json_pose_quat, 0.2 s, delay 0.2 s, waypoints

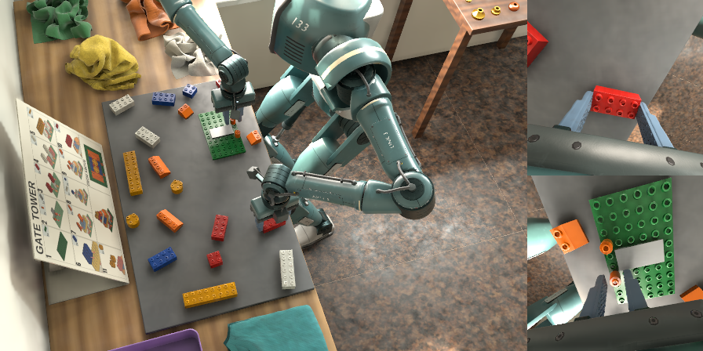R 276 25 39, 0 -1 -100, 100 -8 0, 26. L 296 360 33, -1 0 -100, -100 -6 1, 63. Base. Camera 626 932 1373, -23 -45 -86, -92 38 5
{"right": {"position": [0.276, 0.025, 0.039], "rotation": [0.004, 0.734, 0.679, -0.002], "gripper": 0.026}, "left": {"position": [0.296, 0.360, 0.033], "rotation": [0.002, 0.728, -0.686, -0.002], "gripper": 0.063}, "base": [0.000, 0.000, 0.000]}

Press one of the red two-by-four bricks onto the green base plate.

{"right": {"position": [0.286, 0.021, 0.069], "rotation": [-0.001, 0.734, 0.679, -0.003], "gripper": 0.064}, "left": {"position": [0.297, 0.337, 0.043], "rotation": [0.001, 0.728, -0.686, -0.001], "gripper": 0.053}, "base": [-0.001, 0.000, 0.000]}
